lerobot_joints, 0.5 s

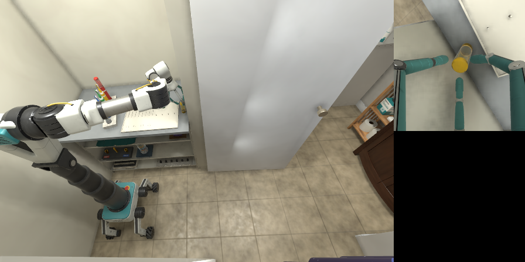R joints 77 72 -98 94 71 -76 -3, 514 -596 102, 0 -25 -97, 87 48 -12, 45, tips 0 -29 199, 25 14 199, -25 15 199. Torso joints 485. Base. Camera -407 -776 998, 59 6 -81, -2 -100 -9
{"j1.pos": 76.9, "j2.pos": 72.3, "j3.pos": -97.5, "j4.pos": 93.6, "j5.pos": 70.6, "j6.pos": -76.3, "j7.pos": -3.1, "grip.pos": 26, "thumb_x.pos": 0.0, "thumb_y.pos": -29.3, "thumb_z.pos": 199.1, "index_x.pos": 25.0, "index_y.pos": 14.5, "index_z.pos": 199.3, "middle_x.pos": -25.1, "middle_y.pos": 14.7, "middle_z.pos": 199.4, "t1.pos": 485.1, "forward.pos": 0.0, "left.pos": 0.0, "turn_left.pos": 0.0}

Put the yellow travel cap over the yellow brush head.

{"j1.pos": 76.3, "j2.pos": 71.5, "j3.pos": -99.6, "j4.pos": 92.5, "j5.pos": 70.1, "j6.pos": -73.7, "j7.pos": -2.4, "grip.pos": 25, "thumb_x.pos": 0.0, "thumb_y.pos": -28.3, "thumb_z.pos": 199.1, "index_x.pos": 24.1, "index_y.pos": 13.9, "index_z.pos": 199.3, "middle_x.pos": -24.2, "middle_y.pos": 14.2, "middle_z.pos": 199.4, "t1.pos": 487.0, "forward.pos": -0.1, "left.pos": 0.0, "turn_left.pos": 0.0}
